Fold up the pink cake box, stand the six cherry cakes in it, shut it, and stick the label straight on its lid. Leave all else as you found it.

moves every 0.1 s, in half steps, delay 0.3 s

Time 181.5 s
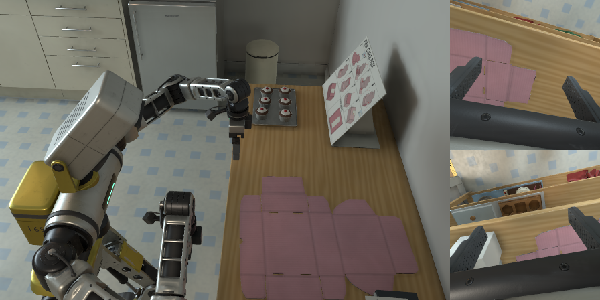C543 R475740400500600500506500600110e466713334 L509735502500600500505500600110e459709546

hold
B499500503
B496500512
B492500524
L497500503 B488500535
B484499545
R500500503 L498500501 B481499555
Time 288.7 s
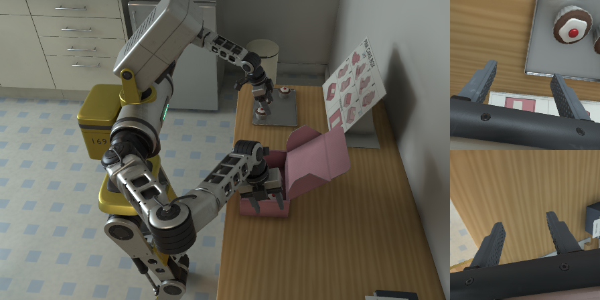C543 R531731434531595498595469493057e475674375 L546760591539592497516496599073e461693621

L538502605498482491500
L538502605498482491500
L536500603499482493500
L538500605499482493500e535506491
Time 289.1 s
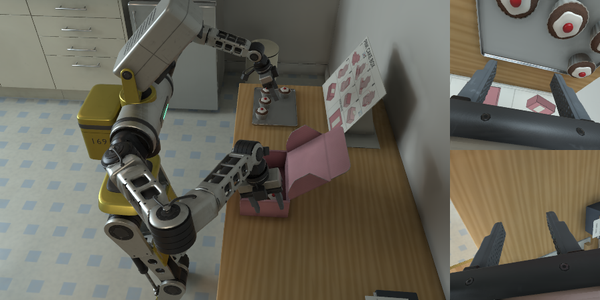C543 R531731434531595498595469493057e475674375 L554761614544590501502498600073e460693621

L536500596499484493500
L523498560500490494500
hold
hold
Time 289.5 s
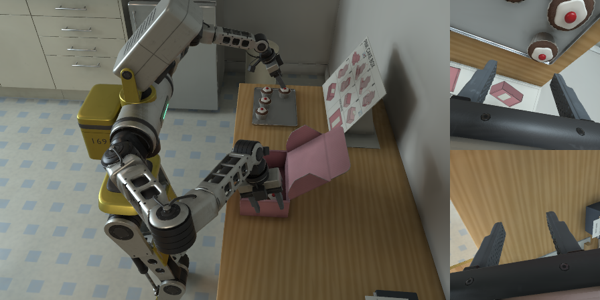C543 R531731434531595498595469493057e475673375 L562761637548587505489500599073e466695620

hold
L513534502
L525564505
L527574503
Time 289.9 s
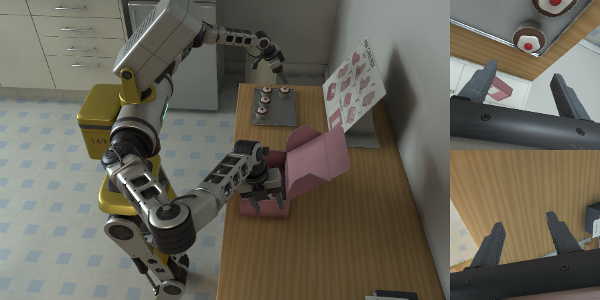C543 R531731434531595498595469493057e475673375 L564761642549587507486500599073e470696619

L521566503
L510554502
L502542499500500500480
L500524500
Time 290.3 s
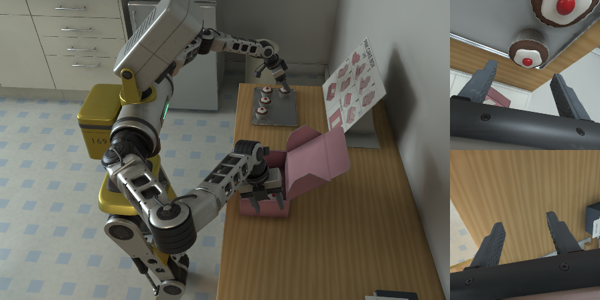C543 R531731434531595498595469493057e475673375 L568774643549587507486500599073e477701615

L501510502
hold
L500504500
L500504500500500500496
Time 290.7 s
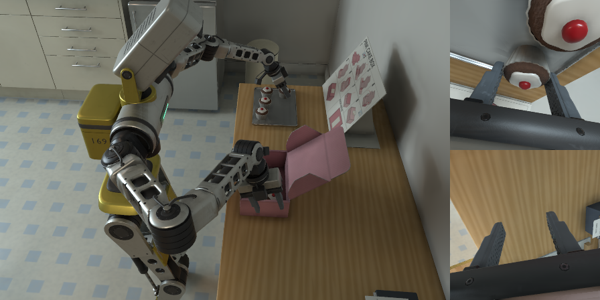C543 R531731434531595498595469493057e475673375 L569781643549587507486500599057e481706612

L500498500
L499464496
L497426487
L488422465
L482444439500502503500
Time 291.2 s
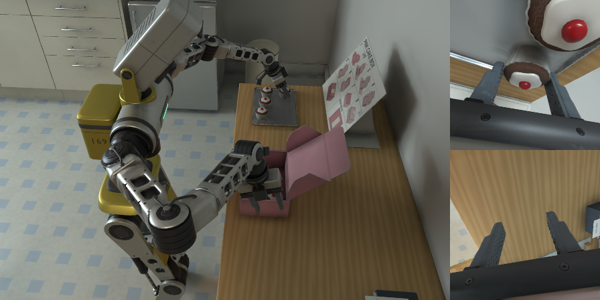C543 R531731434531595498595469493057e475673375 L569780643549587507486500599056e481706612

L478466419500504503500
L474476406500506503500
L472478400498506504500
L473478399498504504500
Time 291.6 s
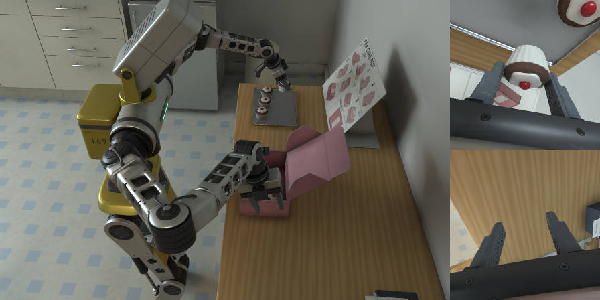C543 R531731434531595498595469493057e475673375 L566766633549587507487500599056e473698617

L473480399500504503500
L472480400500504503500
L472480400498506504500
L473482402e510494499
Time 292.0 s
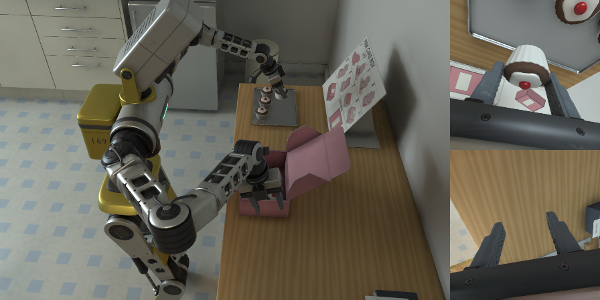C543 R531731434531595498595469493057e475673375 L560761611547588505490499600056e466694620

L473484402498504504500e519494497
L473484399498506504500
L472486400500506503500
L472486400500504503500
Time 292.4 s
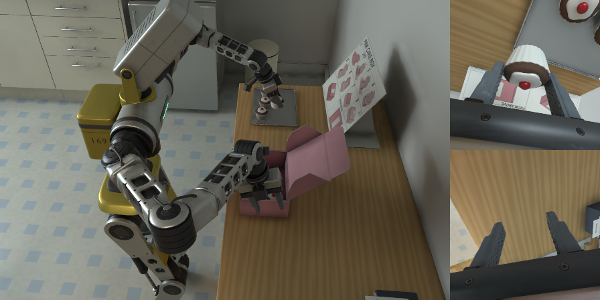C543 R531731434531595498595469493057e475673375 L554756590545589503493500600056e465693620

L472488400500504503500
L472488400500504503500
L472490400498504504500
L472494400498506504500e565508462
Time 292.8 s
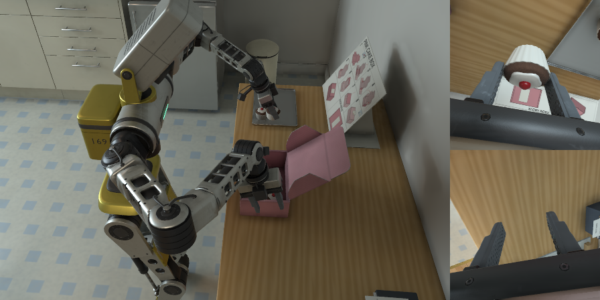C543 R531731434531595498595469493057e475674375 L548753567544590502497499600056e472694618

L472500400500506503500e570504455
L472504400500504503500
L472508400500504503500
L472512400500506503500
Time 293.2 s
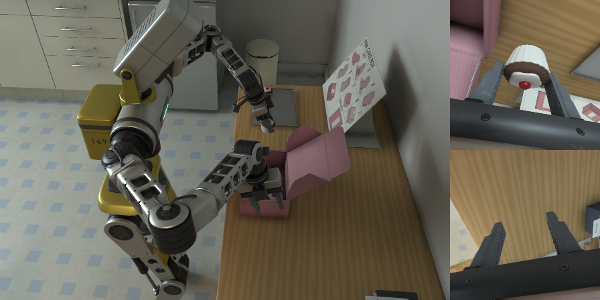C543 R531731434531595498595469493057e475674375 L541751545541591500501500600056e485696611

L472512400500506503500
L472514400498504504500e561514415
L472514400498504504500
L474514409500504503500
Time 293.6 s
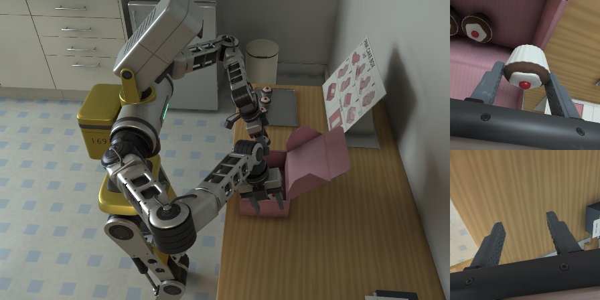C543 R531731434531595498595469493057e475673375 L535753523540592499504500600056e501699597

L483508443
L494502481
hold
hold
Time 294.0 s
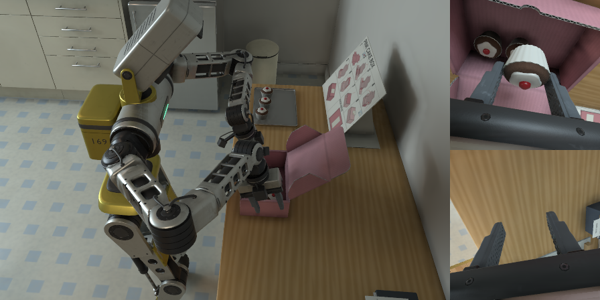C543 R531731434531595498595469493057e475674375 L529757503537593497507500600056e513703578

L500500500
hold
L500522500
L500562500
L500586500
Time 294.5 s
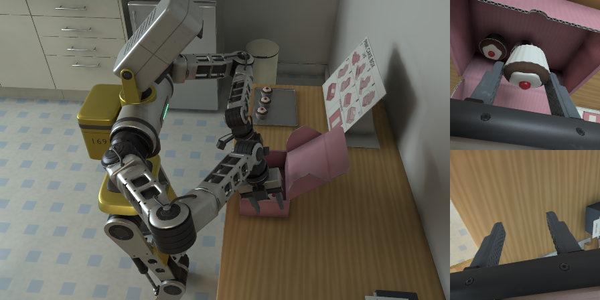C543 R531731434531595498595469493057e475674375 L529757502537593497507500600056e514704576

L500588500e490538495
L500572500
L500554500
L498534501500500500514
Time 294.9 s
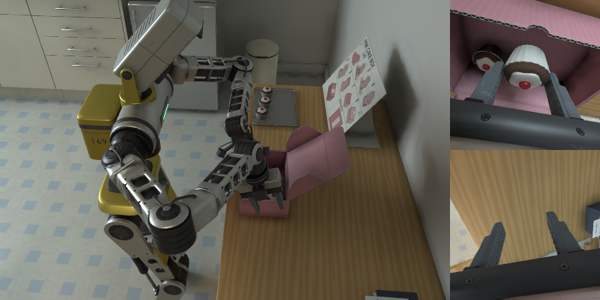C543 R531731434531595498595469493057e475674375 L529768502537593497507500600056e512710575

L500514500500500500508
hold
hold
L500476500
